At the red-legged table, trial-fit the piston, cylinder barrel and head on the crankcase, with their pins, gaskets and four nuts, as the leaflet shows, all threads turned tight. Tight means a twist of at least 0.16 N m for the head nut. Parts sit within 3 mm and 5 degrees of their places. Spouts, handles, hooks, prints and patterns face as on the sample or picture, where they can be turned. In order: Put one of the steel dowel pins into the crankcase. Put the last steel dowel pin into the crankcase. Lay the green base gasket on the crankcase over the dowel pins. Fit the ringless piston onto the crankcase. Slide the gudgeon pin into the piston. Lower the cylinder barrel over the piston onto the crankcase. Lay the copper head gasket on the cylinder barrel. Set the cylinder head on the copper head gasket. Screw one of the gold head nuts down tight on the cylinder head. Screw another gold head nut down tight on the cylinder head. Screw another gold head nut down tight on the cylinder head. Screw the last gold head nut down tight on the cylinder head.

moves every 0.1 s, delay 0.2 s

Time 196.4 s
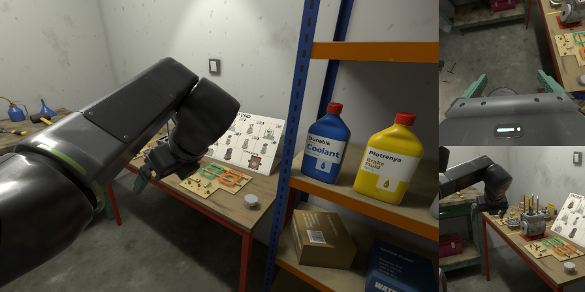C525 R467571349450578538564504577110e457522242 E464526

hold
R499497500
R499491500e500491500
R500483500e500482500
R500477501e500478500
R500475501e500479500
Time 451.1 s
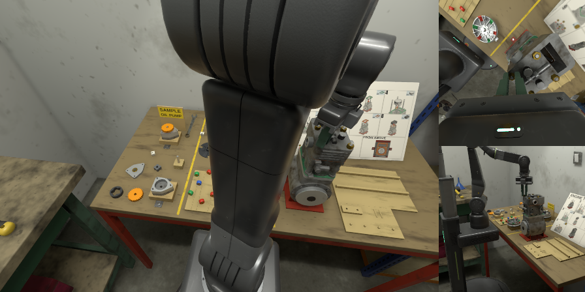C545 R568601346500600500574500567013e508509284 E509546

hold
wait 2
R500500499
hold
hold
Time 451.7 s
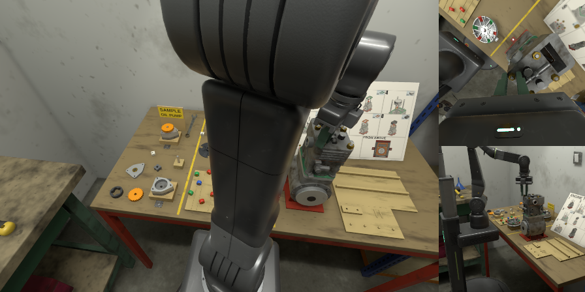C545 R568601346500600500574500567019e508509284 E509546

hold
R500500500500500500482
hold
hold
R499500500
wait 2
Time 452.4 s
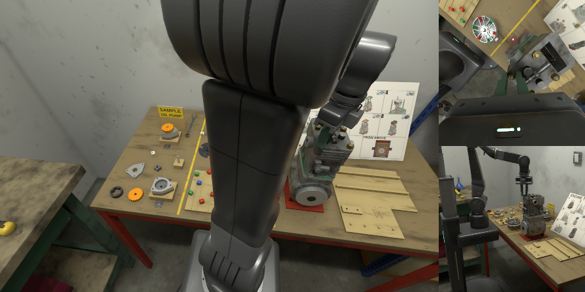C545 R568601346500600500575500567019e508509284 E509546

R499500500500508500500
R499500500500521500500
R499500500500523500500
hold
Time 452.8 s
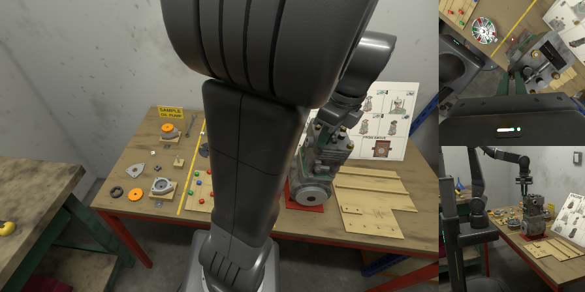C545 R568601346500600500577500564013e508509284 E509546

R499500500500505500500
hold
hold
R499500500500503500510
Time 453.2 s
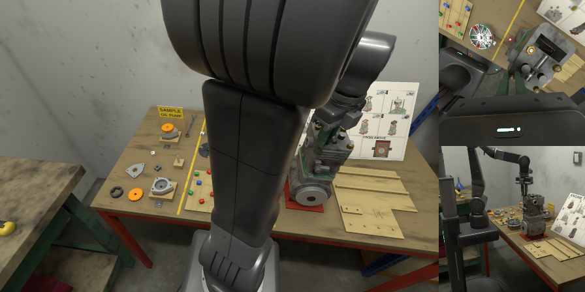C545 R568601346500600500588500548013e508509284 E509546

R499500500500502500506
hold
hold
hold
hold
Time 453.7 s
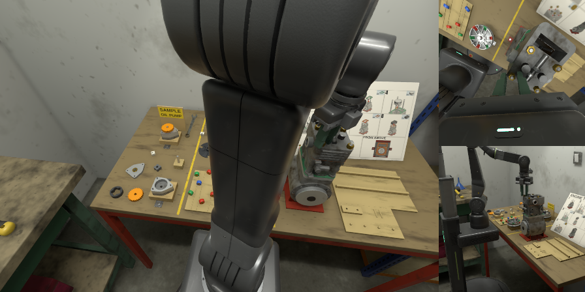C545 R568601346500600500588500547019e508509284 E509546

hold
hold
R500491500
R499480499
R498469492
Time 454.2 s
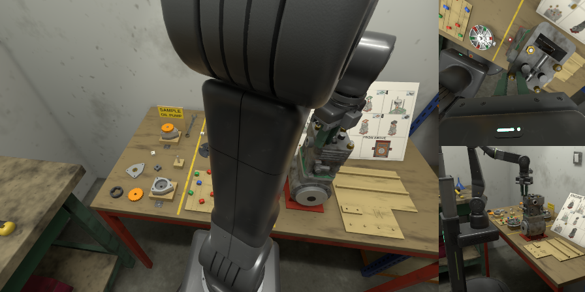C545 R568601346500600500589500547019e508509284 E509546

R498464485500500500521
R497467478
R496475474
R496484478
